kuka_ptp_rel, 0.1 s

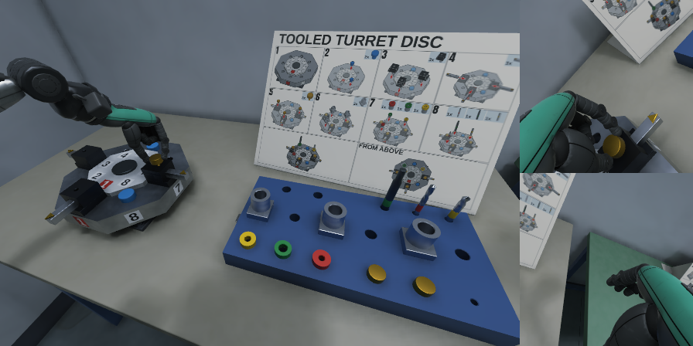R joints 116 87 -56 118 84 -112 48, 372 -401 306, 0 1 -100, 90 -43 0, 96, tips 15 -12 123, 21 106 124, 4 106 125, -13 107 122, -28 104 102. L joints 88 95 -70 115 92 -61 5, 469 387 103, 1 0 -100, -96 27 -1, 5, tips 3 -32 125, 30 -59 126, 6 -45 69, -10 -42 62, -21 -40 57. Torso joints 219. Base. Head 17 32. Camera 153 26 384, 72 25 -65, 29 -96 -5

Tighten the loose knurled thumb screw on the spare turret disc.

R: PTP_REL {A1 0.02, A2 0.05, A3 0.02, A4 0.03, A5 0.03, A6 0.00, A7 -0.01}
L: PTP_REL {A1 0.01, A2 0.05, A3 0.01, A4 0.06, A5 0.01, A6 0.00, A7 0.01}
L: GRIP(6.0)
L: SET_index({index_x 1.0, index_y -1.5, index_z -0.2})
